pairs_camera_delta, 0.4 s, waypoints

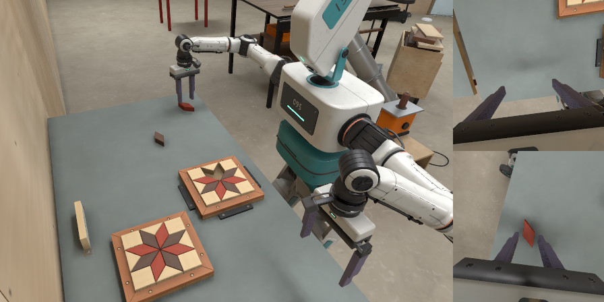R -191 -247 1497, -5 79 62, -80 35 -50, 52. L 224 238 733, -5 78 62, -44 -57 69, 128. Base. Camera 1657, 4 -79 -62

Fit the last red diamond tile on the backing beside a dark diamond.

R: position x=-2 y=+22 z=+17 rotation rx=+0.0 ry=-0.4 rz=-0.3 | L: rotation rx=+0.0 ry=+0.0 rz=+0.0 | base forward=+0 left=+0 turn_left=+0.0
